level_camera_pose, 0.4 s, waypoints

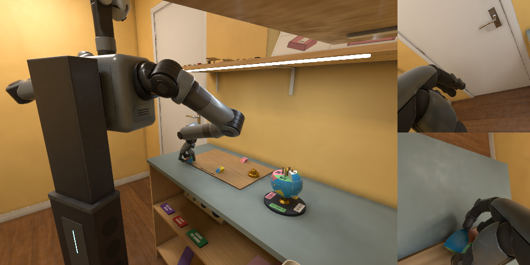R -51 460 1121, 40 86 30, -90 31 31, 15, tips 17 31 125, 27 82 110, 6 44 74, -14 68 121. L -568 57 1254, 1 100 -1, -41 0 -91, 96, tips 17 13 122, 29 -106 123, 6 -107 125, -18 -107 121. Base. Camera 495, 0 25 97, 100 1 0
R487615530540586530410531531015t500500500i500500500m500500500r500500500 L358514564501600499459500409096t500500500i500500500m500500500r500500500 B500500500

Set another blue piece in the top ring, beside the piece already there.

R487615530540586530410531531012t499503499i500497500
